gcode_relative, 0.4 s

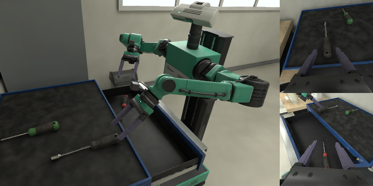R 403 -55 1047, 50 62 -60, 77 -63 -1, 64. L 567 273 1021, 74 -1 -67, -1 -100 0, 65. Camera 733 732 1475, -40 -75 -52, -90 43 6

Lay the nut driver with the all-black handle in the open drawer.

T1 G91 G1 X-0.4 Y0.2 Z0.2
T2 G91 G1 X17.0 Y-2.1 Z-14.8
